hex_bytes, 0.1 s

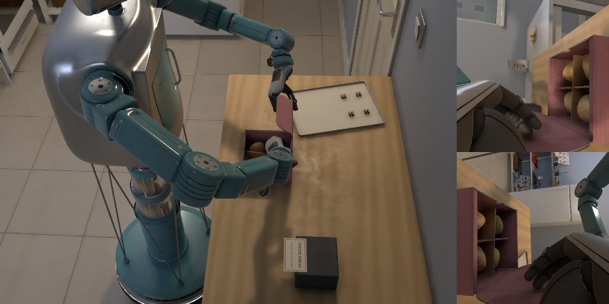R 116 1160 975, 53 77 36, -43 -12 89, 37, tips 15 20 124, 21 73 125, 5 72 125. L 132 1159 1156, 46 77 -44, 58 12 81, 36, tips 15 -21 124, 21 -72 125, 5 -72 125. Base. Camera 1309, -4 76 65, 100 5 0

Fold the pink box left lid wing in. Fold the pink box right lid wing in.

8148177F88887E78D79FB8008008008008008008008008008127E78037837D4743A28800800800800800800800800800800800800
